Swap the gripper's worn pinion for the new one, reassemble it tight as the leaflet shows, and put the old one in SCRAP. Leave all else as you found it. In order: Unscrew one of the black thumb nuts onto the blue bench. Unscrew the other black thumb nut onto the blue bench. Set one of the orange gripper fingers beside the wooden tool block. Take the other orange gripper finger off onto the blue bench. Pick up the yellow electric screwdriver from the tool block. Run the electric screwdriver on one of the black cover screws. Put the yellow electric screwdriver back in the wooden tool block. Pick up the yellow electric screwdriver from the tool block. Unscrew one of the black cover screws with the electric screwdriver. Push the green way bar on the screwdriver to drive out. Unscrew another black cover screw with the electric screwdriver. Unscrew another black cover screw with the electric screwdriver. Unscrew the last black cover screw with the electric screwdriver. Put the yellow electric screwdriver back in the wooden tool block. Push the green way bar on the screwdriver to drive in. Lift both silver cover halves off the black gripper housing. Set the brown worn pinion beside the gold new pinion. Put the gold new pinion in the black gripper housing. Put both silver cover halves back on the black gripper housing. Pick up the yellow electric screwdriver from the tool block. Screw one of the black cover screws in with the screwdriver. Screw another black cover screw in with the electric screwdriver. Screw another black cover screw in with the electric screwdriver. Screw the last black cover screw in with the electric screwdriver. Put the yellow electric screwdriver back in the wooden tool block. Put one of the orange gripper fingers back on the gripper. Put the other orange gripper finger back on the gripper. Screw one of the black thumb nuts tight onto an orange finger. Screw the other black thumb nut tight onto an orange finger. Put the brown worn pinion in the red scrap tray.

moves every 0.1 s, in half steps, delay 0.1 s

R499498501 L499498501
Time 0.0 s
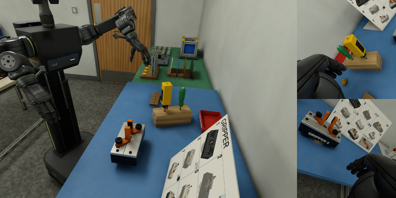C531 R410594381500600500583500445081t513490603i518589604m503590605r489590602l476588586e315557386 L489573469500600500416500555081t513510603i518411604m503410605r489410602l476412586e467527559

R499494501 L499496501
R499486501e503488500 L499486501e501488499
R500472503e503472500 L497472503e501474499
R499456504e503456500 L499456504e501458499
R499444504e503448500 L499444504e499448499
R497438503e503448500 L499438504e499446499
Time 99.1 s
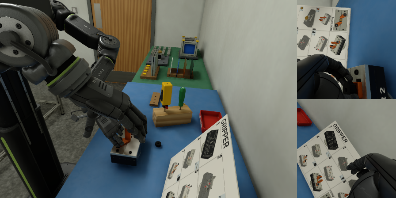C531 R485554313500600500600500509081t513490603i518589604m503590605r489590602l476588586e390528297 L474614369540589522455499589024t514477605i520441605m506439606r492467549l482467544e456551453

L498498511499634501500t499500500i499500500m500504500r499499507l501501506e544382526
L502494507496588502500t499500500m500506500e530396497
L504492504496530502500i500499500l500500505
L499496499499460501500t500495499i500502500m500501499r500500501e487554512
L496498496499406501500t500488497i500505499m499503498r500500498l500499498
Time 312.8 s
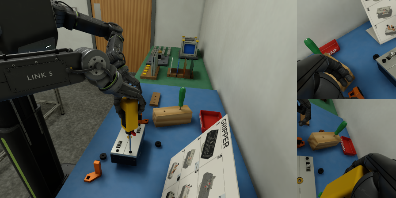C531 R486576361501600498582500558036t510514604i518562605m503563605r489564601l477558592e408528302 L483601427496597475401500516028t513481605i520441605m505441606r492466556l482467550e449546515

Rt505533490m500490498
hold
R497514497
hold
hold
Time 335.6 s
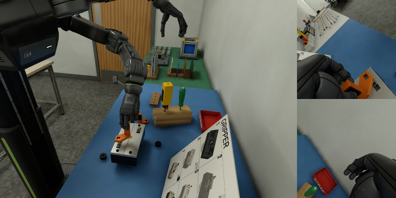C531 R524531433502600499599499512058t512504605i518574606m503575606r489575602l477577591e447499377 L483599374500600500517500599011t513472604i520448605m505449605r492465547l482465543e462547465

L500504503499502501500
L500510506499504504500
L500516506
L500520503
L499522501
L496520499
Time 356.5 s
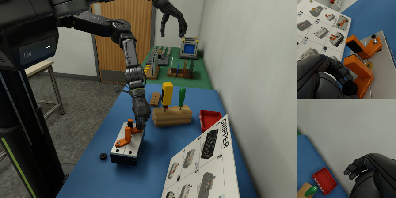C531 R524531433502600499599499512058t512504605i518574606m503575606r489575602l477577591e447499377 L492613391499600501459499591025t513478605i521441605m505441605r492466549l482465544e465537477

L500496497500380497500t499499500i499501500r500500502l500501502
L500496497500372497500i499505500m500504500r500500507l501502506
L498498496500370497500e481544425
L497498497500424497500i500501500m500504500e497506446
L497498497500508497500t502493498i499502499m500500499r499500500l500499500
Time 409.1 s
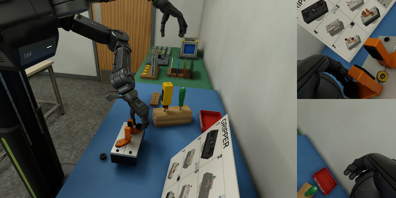C531 R524531433502600499599499512058t512504605i518574606m503575606r489575602l477577591e447499377 L493613390499600500413499549028t513481604i520441606m505440606r492466554l482467549e461550475

L499500499501492499500t500499500i500502500m500501500
Lt501487497i499507498m500506498r500500499l500500499
Lt503475491i498512495m499511494r500500497l501500498
Lt504468486i497516493m499515492
Lm500514493l501500498
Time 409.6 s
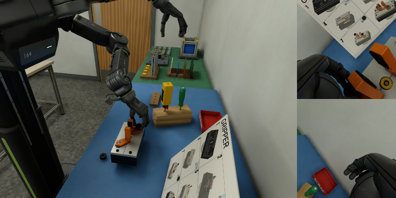C531 R524531433502600499599499512058t512504605i518574606m503575606r489575602l477577591e447499377 L493613390500600500408500538020t512478604i520445606m505445605r492466554l482467549e461552473

L497498500500516500500t505469487i497517494m500514494r500500498l500500498
L497498500500542500500i498518494r500500498e508480521
L497498500500566500500r500500498l500500498
L497498500500580500500
L497498500500584500500t500470486r500500498l500499498
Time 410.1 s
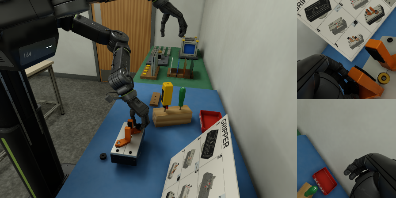C531 R524531433502600499599499512058t512504605i518574606m503575606r489575602l477577591e447499377 L493613390500600500417500556018t516477604i521445606m504447604r492466551l482467546e462549476

L496500499499586501500
L497498497497568500500t494471487i496520493r500499498l500499498e514458496
L497496497497542500500
Lt489473488i496521492l500499499
Lm502509496r500499499
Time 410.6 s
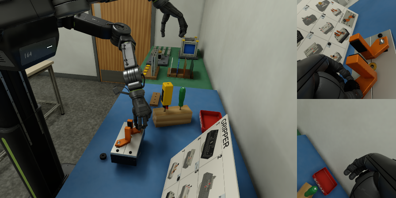C531 R524531433502600499599499512058t512504605i518574606m503575606r489575602l477577591e447499377 L493613390500600500458500591015t523474603i520444606m503450604r492466548l482466543e464541478

Lt487473487
Lt486472487
Lt492486496i500511497m501505498
Lt500499500i501500500m499500500
Lt500501500i500499500m499499500
Lt499501500i499498500m499498500
L493480499t498502500i499498500m500497500
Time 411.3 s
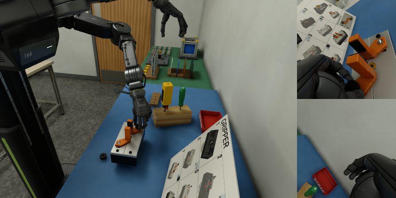C531 R524531433502600499599499512058t512504605i518574606m503575606r489575602l477577591e447499377 L493613390500600499460500592019t525477604i519441606m503448605r492465547l482465543e465540478

L496448499t499502500i499498500m500497500
L497416500t495508500i500495499m501492499r500501503l500502502
L497398500t493506500i501496499m502492500l501502503
L484400494502500494500t492505501i501498500r500502504l500501504
L461410481506504487500t494504501i501497500m502494501r500501505l500500503e508444497
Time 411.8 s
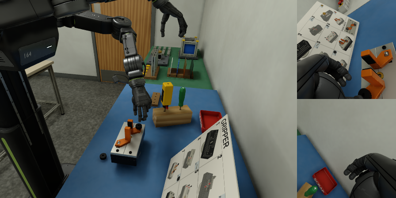C531 R524531433502600499599499512058t512504605i518575606m503575606r489575602l477577591e447499377 L493599390500600499460500592033t518483604i519437605m504439605r492466550l482467545e466534481

L431434466510508477500l500500502
L404464452512510468500t498502500
L392496444513512464500t498501500r500499502l500500503
L390522443512512462500
L401548449511510467500
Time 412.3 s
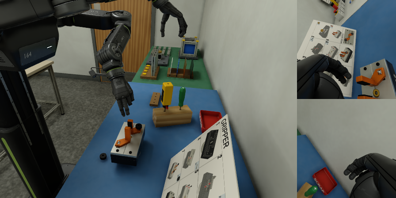C531 R524531433502600499599499512058t512504605i518574606m503575606r489575602l477577591e447499377 L477589382521598507466501594040t513487605i520434605m505434605r492466555l482467549e467527475

L417574458508508475500e486552423
L434598466506506481500e478568432
L446618473505504486500e470582441
L453628477505504486500e463588448
L456632480505504486500e452602458
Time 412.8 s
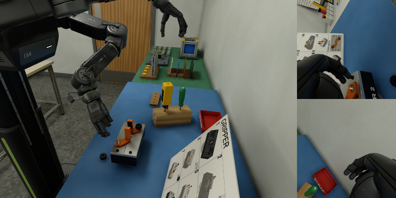C531 R524531433501600499599499512058t512504605i518574606m503575606r489575602l477577591e447499377 L461612373538592511471500596040t513487605i520434605m505434605r492466556l482467550e462543456

L464608484503504487500e453596474
L475566492
L489528498500502497500
hold
hold
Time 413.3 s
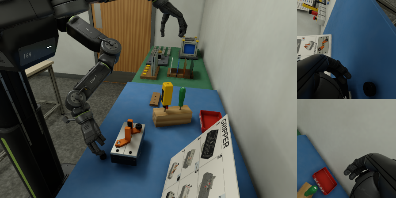C531 R524530433502600499599499512058t512504605i518574606m503575606r489575602l477577591e447499377 L456626371544589512473500596040t513487605i520434605m505434605r492466556l482467550e456555453

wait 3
L499498501
hold
hold
L500500500
hold
hold
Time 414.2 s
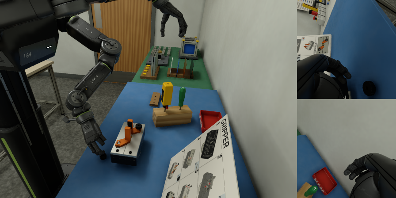C531 R524531433502600499599499512058t512504605i518574606m503575606r489575602l477577591e447499377 L457626371543589512473500596040t513487605i520434605m505434605r492466556l482467550e456556453

L499518499e489520503
L500536497e476542506
L500548497e468554509
L500548497t500496500i500503500m500503500e467552510
L499540499t500491500i500509500m500509500e473540506
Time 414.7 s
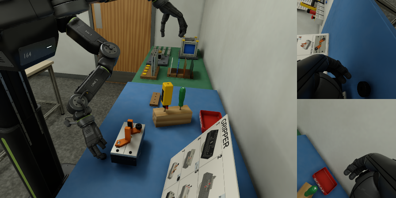C531 R524531433502600499599499512058t512504605i518574606m503575606r489575602l477577591e447499377 L457631371543589512473500596040t513487605i520434605m505434605r492466556l482467550e453561454

L499530501t500494500i500511500m500511500
Lt500494500i500506500m500505500
L499506501t500498499
L497502500501502499500t501492498i500503499m500502499r500500499l501500499
Lt501487497i499506498m500505498r500500497l501500498
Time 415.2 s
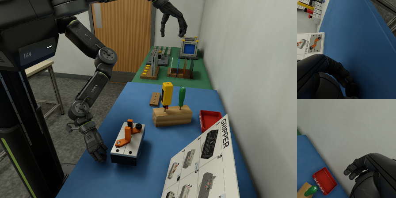C531 R524531433502600499599499512058t512504605i518574606m503575606r489575602l477577591e447499377 L457637371543589512473500596024t512480605i520443606m505443606r492466556l482467550e449567455

Lt501485496i499507498m500507497
Li499507498l500500498
L499500499500498500500t502486496i499508498m499507498r499500498l500500498
Lr499500498
Lr500500498l500500498
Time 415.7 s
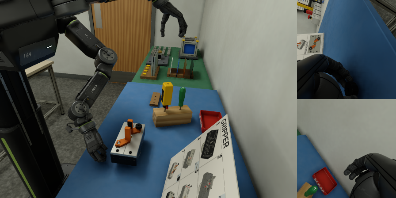C531 R524531433502600499599499512058t512504605i518574606m503575606r489575602l477577591e447499377 L457637371544589512474500597021t512477604i520444605m505444605r492466552l482467548e449566454

L499500501
Lr500500498l500499498
L499494501
L499472501
L497446500t501486496r500499498l500499498
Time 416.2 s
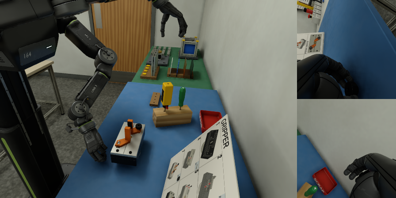C531 R524531433502600499599499512058t512504605i518574606m503575606r489575602l477577591e447499377 L457637371544589512473500596021t513477604i520444605m505444605r492466549l482466545e449567454

L497418500500498500500
L500404500500492500500e529458504
L513398498500482500500e527456494
L525404496500470500500r500499499e519462485
L542424492500452500500e501484469
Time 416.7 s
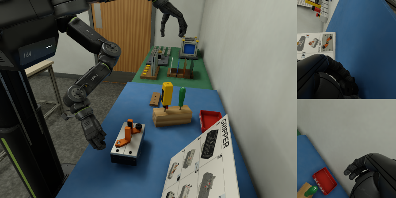C531 R524531433502600499599499512058t512504605i518574606m503575606r489575602l477577591e447499377 L458618371543589515467500594021t513477604i520444605m505444605r492465548l482465543e454560456

L553448488500436500500e508448440
L564468488500426500500e513398404
L570476487501426499500e508376395
L559488491500442497500e494420420
L539502495500464497500
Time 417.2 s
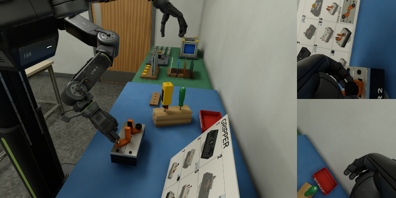C531 R524531433502600499599499512058t512504605i518574606m503575606r489575602l477577591e447499377 L471609369531589533427500568021t513477604i520444605m505444605r492464547l482465543e456545442

L517508499
L506504502500494500500
hold
hold
hold
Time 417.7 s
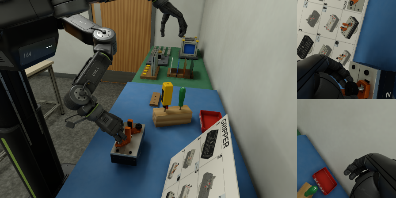C531 R524531433502600499599499512058t512504605i518574606m503575606r489575602l477577591e447499377 L474610369527589536420500560021t513477604i520444605m505444605r492464547l482465543e455541436

L499502499
L500506497
L499508499e494516500
L499510499e495518503
L499510501t500486496m501507497e495520503
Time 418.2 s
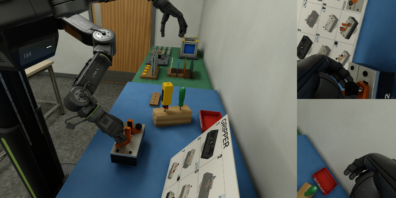C531 R524531433502600499599499512058t512504605i518574606m503575606r489575602l477577591e447499377 L475611368527589536420500560021t513477604i520444605m505444605r492464547l482465543e454542436

L499510501499506499500e499518510
L496508504500536500500e512526543
L493504505500570500500e523538582
L493502507500596500500e530538607
L495502509499606499500
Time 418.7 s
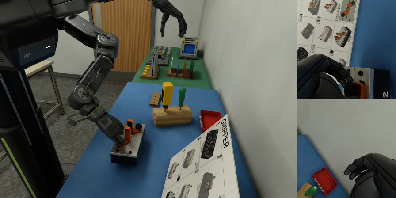C531 R524531433502600499599498512058t512504605i518574606m503575606r489575602l477577591e447499377 L474613368537589526444500583021t511478604i520445605m506445605r492464547l482465543e457549447

L496502510499608499500
L498502509500608500500
L498504509501610501500e534422541
L498502509501604501500t503485496m499506498e529392504
L502498507499572501500e519406482
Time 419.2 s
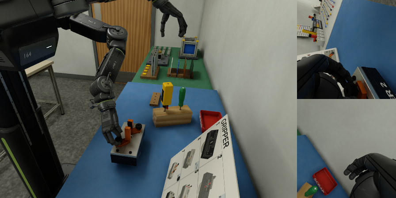C531 R524531433502600499599498512058t512504605i518574606m503575606r489575602l477577591e447499377 L474613369545589494514499599021t511478604i520446605m506445604r492464547l482465543e463543460

L503494503
L501496501
hold
hold
hold
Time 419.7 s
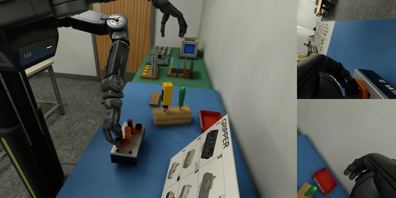C531 R524531433502600499599499512058t512504605i518574606m503575606r489575602l477577591e447499377 L475612369542589483537500593021t513478604i520445605m505445605r492464547l482465543e465531459

L497496500
L497494500
hold
hold
L493502496500454500500t500489497i499506498m500505498e488572519
L494504495500404500500t500496499i500502499m500502499e472620513
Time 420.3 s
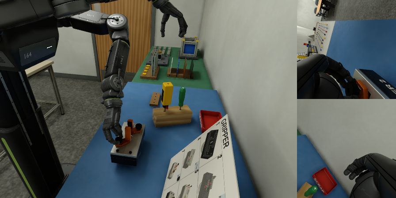C531 R524531433502600499599499512058t512504605i518574606m503575606r489575602l477577591e447499377 L475612369542589483537500593021t513478604i520444605m505444605r492464547l482465543e465530459

L498502493499366499500t501500500i500499500m500499500e456632480
L502500491498358496500t502501500i500498500m500498500e441616440
L502498491498370496500t502502500i500498500m500498500e430602422
L497500492500388497500i500498500e446542407
L494502495501404499500t500499500i500501500m500501500r500502508l501502507e476444385
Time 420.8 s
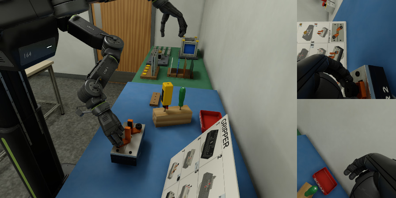C531 R524531433502600499599499512058t512504605i518574606m503575606r489575602l477577591e447499377 L475613369540589520455500589025t513481604i520443605m505442605r492464547l482465543e456554453

L499498499501434496500t500496500i499501500m500501500e496412403
L504494501501470496500t500492498i499503499m500503499r500501505l500501504
L500496506501532499500t501487497i499505499m500506498r500499499l500500499e516500533
L495498509500586500500t501486497i499506499m500507498r500500498e529538600
L497496513500624500500r500500498l501500498e542524631
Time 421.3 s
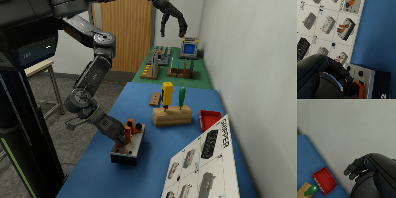C531 R524531432502600499599499512058t512504605i518574606m503575606r489575602l477577591e447499377 L474613368530589534425500566022t513477604i520444605m505442605r492466553l482467548e454546439

L498496514499640499500t500487497i500507499m500507498r500500498l501500498e545482621
L499498513499644499500i500507498r500500498e548430588
L499500510499634499500t499490497i499506498m500506498
L499498504499556501500t500496499i499502499m500502499r500500501
L500496497499462501500t501500500i499499500m500499500l500500501
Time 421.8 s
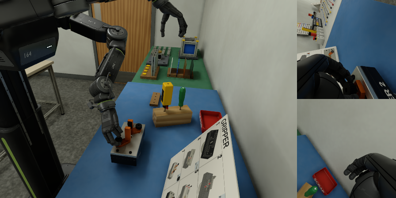C531 R524531433502600499599499512058t512504605i518574606m503575606r489575602l477577591e447499377 L474613369546589495514499599021t514477604i520444605m505443605r492466550l483467546e464540460

L499496492499392501500t500501500i500498500m500498500e463594472
L501496490497366497500t500501500i500497500m500498500
L502496491497366497500
L497498489499376499500e452514385
L497498492501398499500t499500500i500504500m500504500r500500504l500500504e473440377
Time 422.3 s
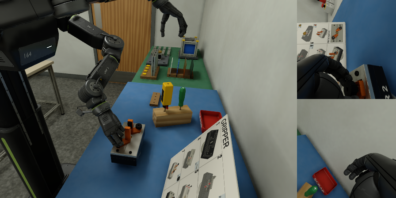C531 R524530433502600499599499512058t512504605i518574606m503575606r489575602l477577591e447499377 L475613369537590524447500585026t514479604i520441605m505440605r492466552l482467547e455554448

L498494496501438496500i500503500e489430410
L501494501501490496500i500504500m500500501e504466477
L498496506501554499500t500494499i500499500m500501499l500501500e521520561
L496498510500602500500t500488497i500502499m500504498r499500498l500500498e532538614
L497498516499630499500t501484496i499504499m500506498e543508629
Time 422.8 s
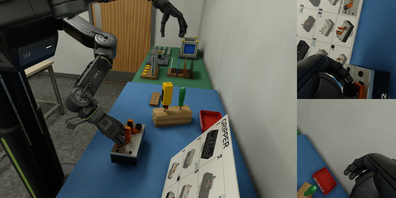C531 R524531432502600499599499512058t512504605i518574606m503575606r489575602l477577591e447499377 L474613368531589533429499570024t513479604i520444605m505442606r492466555l482467550e455547441

L500498516499642499500t500487496m500507497r500500497l501500498e546462611
L499500513499646499500t499487496i499505499m500508497l501500498e548406567
L501498508497610500500t499493498i500504499m500505498r500500499l500500499e534408531
L501496501497518500500t500499500i500501500m500501500r500500501l500500501
L502496494499430501500t500501500i500499500m500499500e475570492
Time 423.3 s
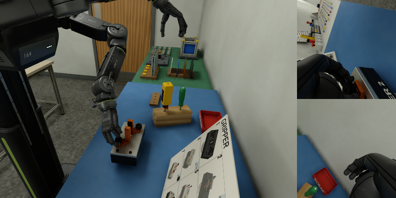C531 R524531433502600499599499512058t512504605i518574606m503575606r489575602l477577591e447499377 L474613369545589492519499598020t515476604i519444605m505442605r492466552l483467547e464539461

L501496490499376501500t500501500i500498500m500498500l500500501
L501496490499362499500
L499498492500368497500
L495500490501382499500t498501500i500499500m500501500r500500502l500500502e463472370
L498498493500414497500t498500500m499500500e483428386
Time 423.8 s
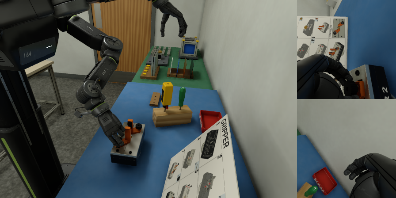C531 R524531433502600499599499512058t512504605i518574606m503575606r489575602l477577591e447499377 L475613369538590523448499586025t515479604i520441605m505440605r492466554l482467548e456554451

L503492497500454494500t499494499i500502500m500503499r500500501l500500501
L500494503500516497500t500488497i499506499m500505498r500500498l500500498e511490512
L495496509501576499500t501485496i499507499m500506498l501500498e525534586
L497498513500618500500t501487496r500500497l501500498e539528625
L498498514499638499500t500487497m500507499l501500498e544492625
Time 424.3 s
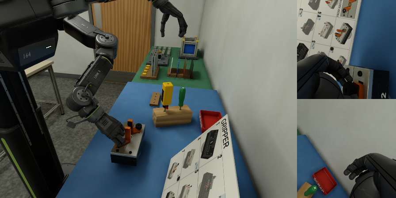C531 R524530432502600499599498512058t512504605i518574606m503575606r489575602l477577591e447499377 L474613368535589528440499580021t514476604i519443605m505442604r492466553l482467548e457550449

L499498513499644499500t499488497i500506499r500500498e547440595
L498500511499642499500t498489497m500506498e544392544
L500498506497574500500t499495499i500502500m500503499e523444523
L501496499497480500500t501500500i500499500m500499500r500500501l500500501
L499496492499402501500t501501500i499498500m500499500e466590478
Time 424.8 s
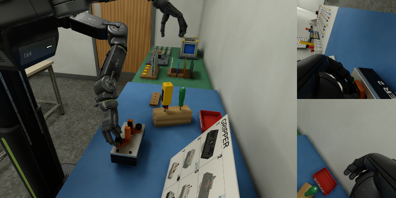C531 R524531433502600499599499512058t512504605i518574606m503575606r489575602l477577591e447499377 L474613369545589490523499597020t514476604i520444605m505442605r492466551l483467547e464538461

L501496490499368501500i499498500m500499500
L502496489499364499500
L498498490499374499500e448534393
L497498492500392497500t498500500i500504500m500503500r500500503l500500503e470452374
L498496496501428496500t498497500i500502500m500501500l500500502e486430402
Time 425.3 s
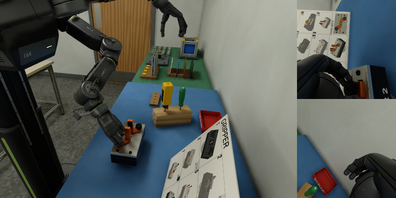C531 R524531433502600499599499512058t512504605i518574606m503575606r489575602l477577591e447499377 L475613369536590526443499582025t515478604i519441605m505441605r492466552l482467548e455554449

L503494500501476496500t499491498i500504499m500504499r500499501l500500501e500454457
L499496504501542499500t501485496i500506498m500506498r500500497l500500498e517510544
L495498509500596500500e530538607
L497496513499628499500t501485496i499507499m500507498r500500498l501500498e542516628
L498496514499640499500r500500498l501499498e545472615
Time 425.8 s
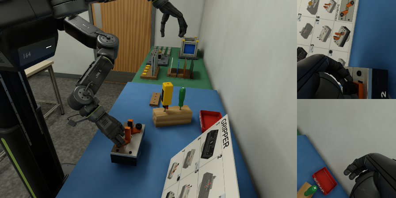C531 R524530432502600499599498512058t512504605i518574606m503575606r489575602l477577591e447499377 L474613368535589528439499579021t514476604i520443605m505442605r492466552l482467548e456549446

L498498511499644499500i499507498r500500498e547420577
L498498509499634499500r500500498l500500498e540380525
L502496507497590500500e525398493
Lr499500498l500500498
L501496501499514501500
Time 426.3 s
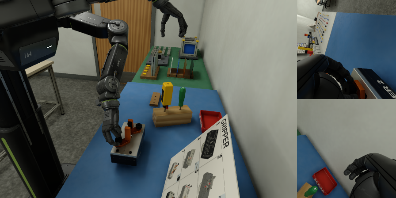C531 R524531433502600499599499512058t512504605i518574606m503575606r489575602l477577591e447499377 L474613369544589486531499595020t514476604i520443605m505442605r492466550l482467545e465534460

hold
hold
Lr500499499l500499499
L496498499500488500500t500490497i499505499m500505498
L494498495500448500500t500497500i500502500m500502500r500500501l501500500
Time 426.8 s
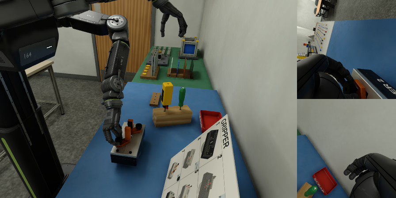C531 R524531433502600499599499512058t512504605i518574606m503575606r489575602l477577591e447499377 L475613369542589483537500593020t514475604i520443605m505442605r491466548l482466544e465531459

L494498492500402500500t500501500i500499500m500499500r500501501l500501501e469616507
L499496492499370499500t500501500i500498500m500498500e456616469
L501494490497358497500t501501500i500497500m500498500e439604430
L501496490497366497500t501501500m500498500e438576410
L494500489500378500500t500501500m500499500e457492376
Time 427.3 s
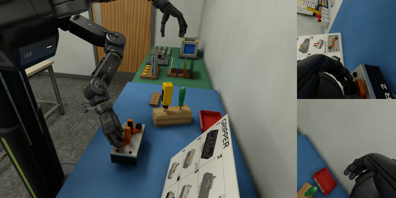C531 R524531433502600499599499512058t512504605i518574606m503575606r489575602l477577591e447499377 L475613369543589513471500596025t514478605i521441605m505440606r492467549l482467544e459551456

L497500495501406499500t499498500i499503500m500503500r500500507l501501506e480430381
L501494499501444496500t499493499m500504499r500499506l501500505
L502494504501502496500t500488497i499505499m500506498r500499503l500500502e507480495
L496496507501564499500t501484495i499506498m500507497r500500498l500500498e523528574
L495498512501612499500i499506498r500500498l501500498e535532620
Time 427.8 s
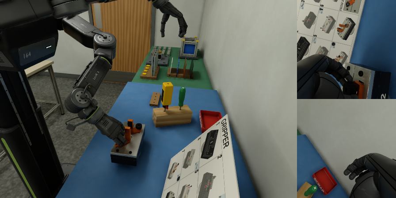C531 R524531432502600499599499512058t512504605i518574606m503575606r489575602l477577591e447499377 L474613368528589535423500563022t513477605i520442605m505441605r492466554l482467549e454546439

L497496513499634499500i499507499m500507498r500500498l501499498e543500626
L499498513499644499500t499486496r500500498l501499498e547450603
L496500510500646500500i499508498r500500498e546398557
L499498507497594500500t499493498i500504499m500504499r500500499
L500496500497498500500t501500500i500499500m500499500r500500501l500500501
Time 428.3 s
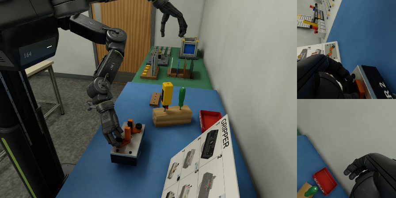C531 R524531433502600499599499512058t512504605i518574606m503575606r489575602l477577591e447499377 L474614369546589498507498600020t514475604i520443605m505442605r492466551l483466545e463542460

L498496493499416501500t501501500i500498500e471580485
L498496490499370501500t500501500i500497500m500498500
L501494490497362497500
L498496490497370497500e443550399
L495498490500386497500t498500500i500502500m500503500r500500504l500501504e467458372
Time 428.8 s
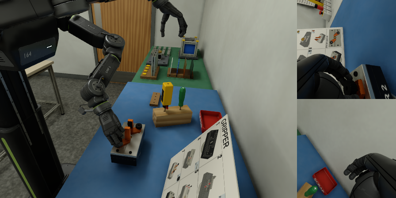C531 R524531433502600499599499512058t512504605i518574606m503575606r489575602l477577591e447499377 L475613369541590517463499593026t515478605i520440605m505440605r492466552l482466546e458553455

L500498494500422497500i500505500m500505500e486424392
L504494498501464496500m500501500e498442445
L500496506501530499500t500495499i500501500m500501499e515502532
L495496509501586499500t500488497i499501499m500503498r500500498l500500498e527538599
L495498514500624500500t501483495i499504498m500506497e540524627
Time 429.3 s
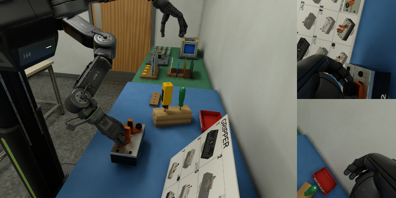C531 R524531432502600499599499512058t512504605i518574606m503575606r489575602l477577591e447499377 L474613368529589534425500566024t513478605i520443605m505442605r492466555l482467550e454547439

L498496514499638499500t500486496i499506499m500507498r500500497l501500498e545480621
L499498513499644499500i499507499m500508498l501499498e548430588
L499498510499636499500t499490497i499506499m500507498r500500498l501500498e542392537
L499498504497558500500t499496499i500502499m500502499r500500501l499500500
L500496497497462500500t501500500i500499500m500499500l500500501e486544504
